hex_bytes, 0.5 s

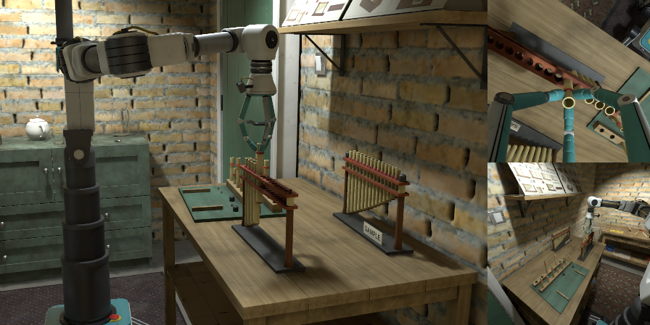R 47 256 1454, 0 100 2, -33 -2 94, 12, tips 0 -13 198, 10 7 199, -11 6 199. Base. Camera 1333, 0 20 98, 100 -1 0

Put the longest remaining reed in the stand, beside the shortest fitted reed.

80A7F8A05800800800FFF8007A481E88784984076A845840800800800
